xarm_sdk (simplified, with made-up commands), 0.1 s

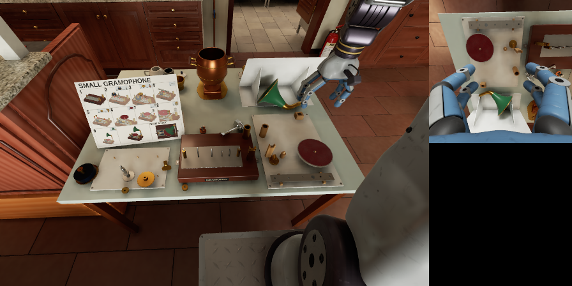R 694 -170 325, 0 0 -100, 0 100 0, 88, tips 18 -52 147, 18 52 147, -18 52 147, -18 -52 147. Base. Head -3 53. Camera 244 187 705, 61 -3 -79, -4 -100 0
arm.set_servo_cartesian([694.0, -169.8, 324.6, -180.0, 0.1, -180.0])
arm.set_gripper_position(594)
arm.move_thumb(18.4, -51.9, 146.7)
arm.move_index(18.4, 52.2, 146.7)
arm.move_middle(-18.4, 52.2, 146.7)
arm.move_ring(-18.4, -52.2, 146.7)
base.move(0.0, 0.0, 0.0)
head.move(-2.5, 52.6)

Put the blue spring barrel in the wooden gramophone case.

arm.set_servo_cartesian([693.0, -169.7, 304.6, -180.0, 0.0, -180.0])
arm.move_thumb(18.4, -51.8, 146.7)
arm.move_index(18.4, 51.6, 146.2)
arm.move_middle(-18.4, 51.6, 146.2)
arm.move_ring(-18.4, -51.6, 146.2)
